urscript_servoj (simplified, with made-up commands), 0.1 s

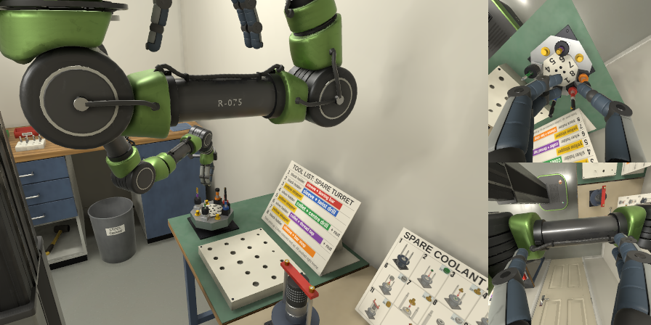R joints 0 79 130 0 111 0, 258 -222 1616, 0 0 -100, 100 0 0, 126, tips 0 -75 146, 12 74 147, -12 74 147. L joints 34 14 87 -11 -63 -162, 518 537 1001, 0 -1 -100, 64 77 -1, 22, tips 0 20 145, 12 -19 147, -12 -20 147. Torso joints 812. Base. Camera 85 -691 1639, 41 82 -39, 90 -44 0
right: servoj([0.0078, 1.3841, 2.2620, 0.0061, 1.9393, -0.0031])
right: rq_move(0)
right: set_thumb([0.000, -0.075, 0.146])
right: set_index([0.012, 0.074, 0.147])
right: set_middle([-0.012, 0.074, 0.147])
left: servoj([0.5949, 0.2455, 1.5141, -0.1941, -1.0967, -2.8270])
left: rq_move(210)
left: set_thumb([0.000, 0.020, 0.145])
left: set_index([0.012, -0.019, 0.147])
left: set_middle([-0.012, -0.020, 0.147])
set_torso([0.812])
set_base([0.000, 0.000, 0.0000])

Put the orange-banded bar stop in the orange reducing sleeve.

right: servoj([0.0082, 1.3830, 2.2608, 0.0060, 1.9418, -0.0038])
left: servoj([0.6324, 0.1096, 1.7889, -0.1585, -1.2300, -2.8930])
left: rq_move(189)
left: set_thumb([0.000, 0.029, 0.145])
left: set_index([0.012, -0.028, 0.147])
left: set_middle([-0.012, -0.028, 0.147])
set_base([0.000, 0.000, 0.0002])
